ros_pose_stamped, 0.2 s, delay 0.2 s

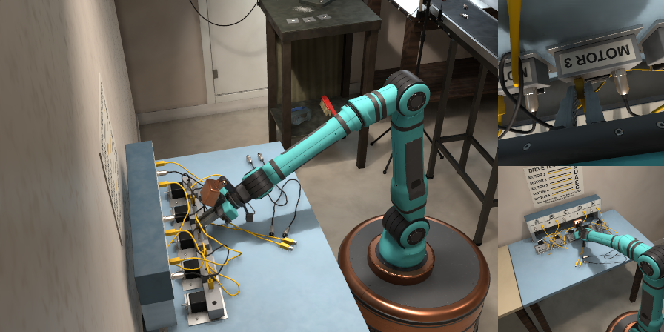R 845 17 66, 85 -7 -52, 8 100 0, 12. Base. Camera 1072 1379 1283, -23 -77 -59, -95 31 -4
pose: {position: {x: 0.8449, y: 0.0175, z: 0.0656}, orientation: {x: 0.036, y: 0.871, z: -0.022, w: 0.490}}
gripper: {position: 0.0117}
base: {forward: 0.0000, left: 0.0000, turn_left: 0.000}

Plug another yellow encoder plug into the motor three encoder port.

pose: {position: {x: 0.8443, y: 0.0177, z: 0.0483}, orientation: {x: 0.036, y: 0.875, z: -0.024, w: 0.483}}
gripper: {position: 0.0000}
base: {forward: 0.0001, left: 0.0000, turn_left: 0.000}
